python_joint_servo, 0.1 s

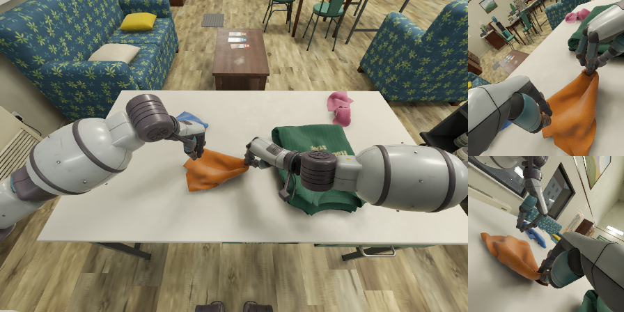R joints 85 61 -97 131 -2 -34 72, 560 -61 869, 30 28 -91, 68 61 41, 0, tips 20 49 154, 31 63 155, 6 62 153. L joints 60 49 -49 129 44 -83 38, 571 135 891, -13 5 -99, -91 39 14, 0, tips 20 -51 152, 31 -66 154, 6 -64 154. Torso joints 473. Base. Head 0 55. Camera 192 0 1424, 57 0 -82, 0 -100 0
right.servo_j([1.489, 1.061, -1.698, 2.293, -0.029, -0.598, 1.260])
right.gripper.move(0.000)
right.move_thumb(0.020, 0.049, 0.154)
right.move_index(0.031, 0.063, 0.155)
right.move_middle(0.006, 0.062, 0.153)
left.servo_j([1.053, 0.863, -0.861, 2.243, 0.763, -1.442, 0.668])
left.gripper.move(0.000)
left.move_thumb(0.020, -0.051, 0.152)
left.move_index(0.031, -0.066, 0.154)
left.move_middle(0.006, -0.064, 0.154)
torso.move(0.473)
base.move(0.000, 0.000, 0.000)
head.move(-0.001, 0.961)

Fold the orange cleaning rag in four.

right.move_thumb(0.023, 0.067, 0.147)
right.move_index(0.029, 0.049, 0.149)
right.move_middle(0.007, 0.058, 0.152)
left.servo_j([0.987, 0.870, -0.859, 2.293, 0.615, -1.414, 0.779])
left.gripper.move(0.023)
left.move_thumb(0.021, -0.034, 0.153)
left.move_index(0.032, -0.082, 0.155)
left.move_middle(0.006, -0.083, 0.155)
head.move(-0.001, 0.959)
